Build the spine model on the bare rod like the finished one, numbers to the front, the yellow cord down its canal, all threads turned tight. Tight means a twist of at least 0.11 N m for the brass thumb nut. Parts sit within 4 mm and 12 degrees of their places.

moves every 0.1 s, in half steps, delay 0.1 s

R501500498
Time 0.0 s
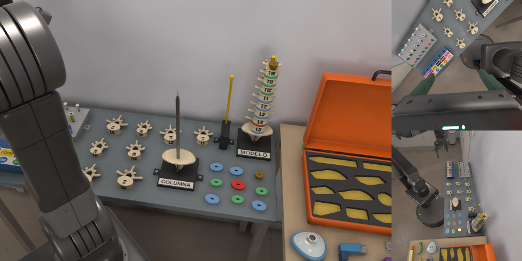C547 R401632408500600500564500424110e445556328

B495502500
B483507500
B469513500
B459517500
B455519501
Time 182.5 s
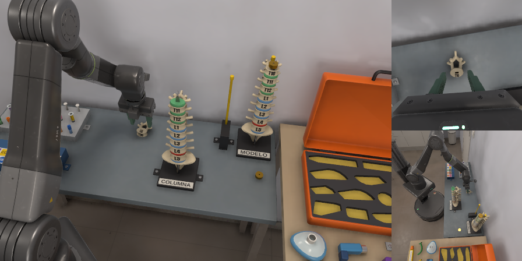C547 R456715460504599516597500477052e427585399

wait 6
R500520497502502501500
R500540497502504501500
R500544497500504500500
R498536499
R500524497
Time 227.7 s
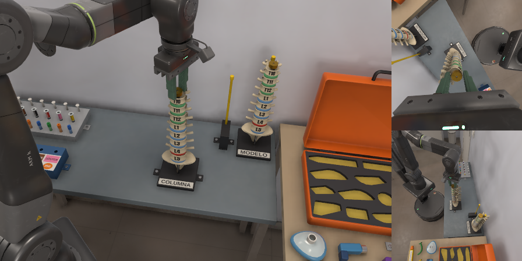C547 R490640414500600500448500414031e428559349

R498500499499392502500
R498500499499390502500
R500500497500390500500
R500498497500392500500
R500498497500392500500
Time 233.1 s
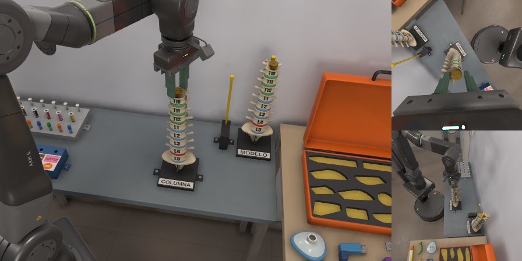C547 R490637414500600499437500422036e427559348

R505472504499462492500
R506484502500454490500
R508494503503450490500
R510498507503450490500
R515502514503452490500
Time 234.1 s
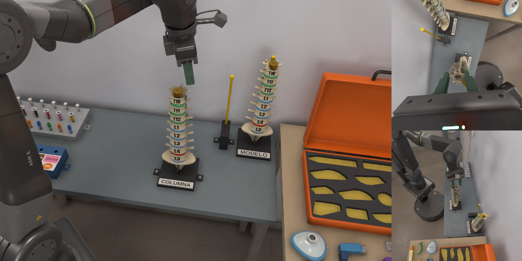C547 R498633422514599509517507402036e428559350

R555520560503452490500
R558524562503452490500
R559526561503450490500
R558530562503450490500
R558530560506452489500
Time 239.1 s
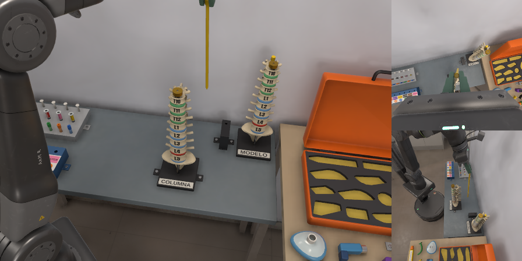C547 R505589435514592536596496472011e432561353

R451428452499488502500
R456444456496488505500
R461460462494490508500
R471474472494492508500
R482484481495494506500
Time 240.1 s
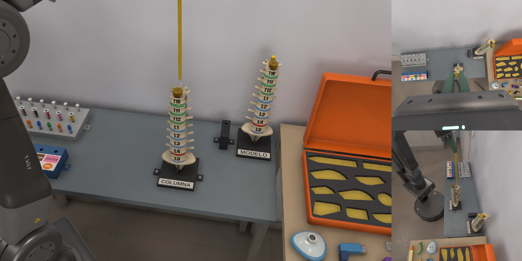C547 R491569421505594534599500485011e428559346

hold
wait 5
R498508499498500499500
R497518498497500500500
R497524498
R498528496
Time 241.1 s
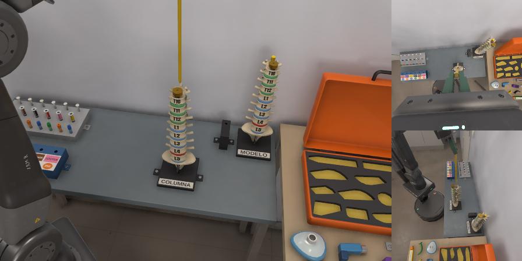C547 R491572421505594533599500485011e427559346

R500532497
R500536497
R498546499
R498558499
R498572499
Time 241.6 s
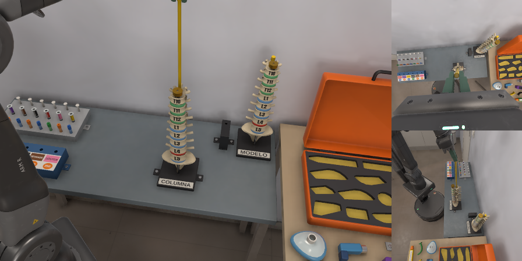C547 R491583421505594533599500485011e424558342

R500580497
R498586499498500499500
R498588499
R498590499
R498590499
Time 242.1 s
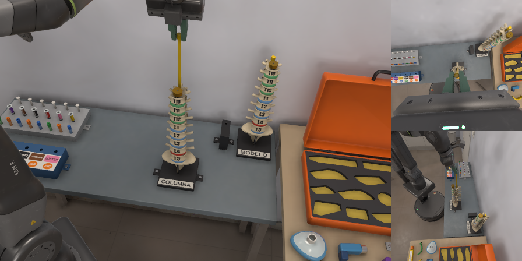C547 R491607421505595532599500485011e421557338

R500590500
R500588503
R500580503499500502500
R500568500
R498554499
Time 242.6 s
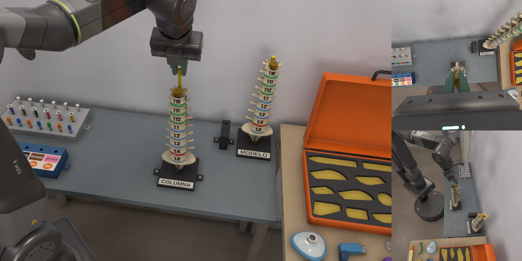C547 R491631421504595532599500485011e422557339

R498540499
R500522500
R500508500
R498500499
hold
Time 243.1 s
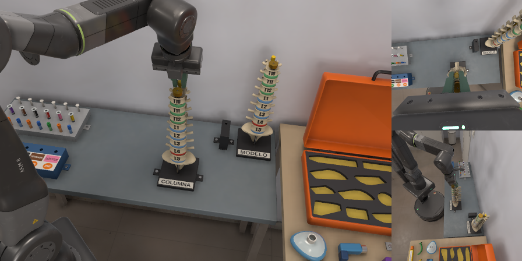C547 R491639422504595532599500485011e424557341

hold
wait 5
R500502500498500499500
R500504500
R500504500
R498502499500500500504
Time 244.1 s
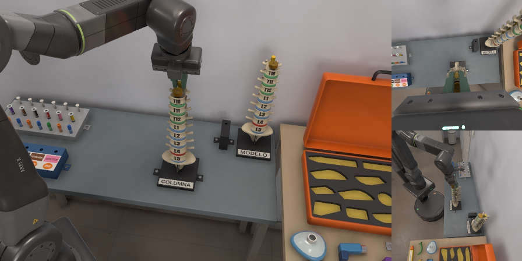C547 R491640422505595531599500485011e424558342

hold
hold
hold
hold
hold
hold
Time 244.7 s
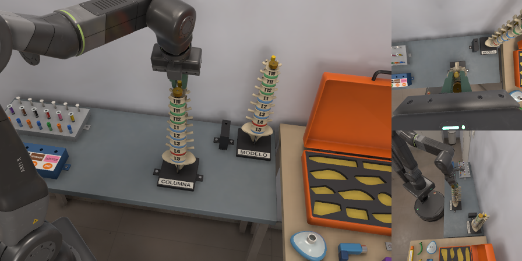C547 R491640422505595531599500485015e424558342

R500486497
R500470497500500500540
R499450494500500500540
R497438488500500500524
R495434474
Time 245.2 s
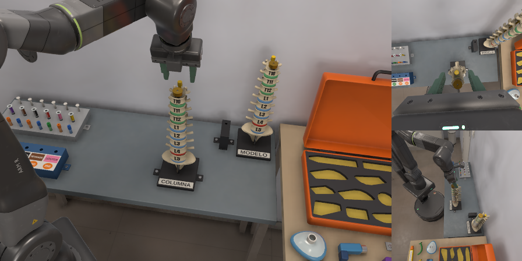C547 R491632421505595531599500485060e423557340

R494438462
R492450458
R492464461
R495478471
R498488483
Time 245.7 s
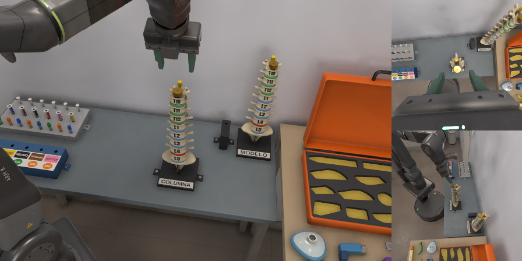C547 R489618411505595531599500485060e417556332

R499496492
R500498497
hold
hold
hold
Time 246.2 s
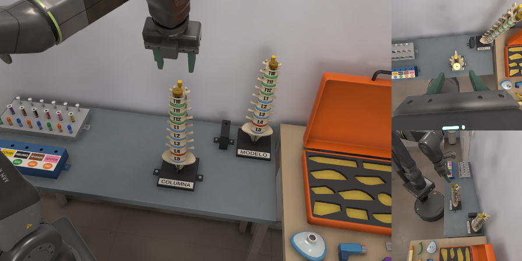C547 R489617410505595531599500485060e416556331

hold
hold
hold
hold
hold
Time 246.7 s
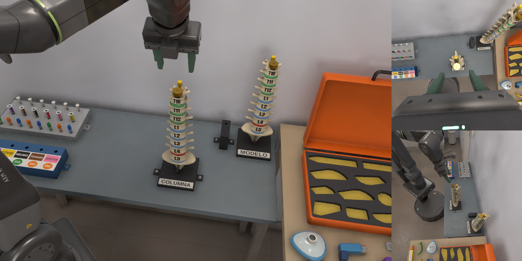C547 R489617410505595531599500485060e416556331

done
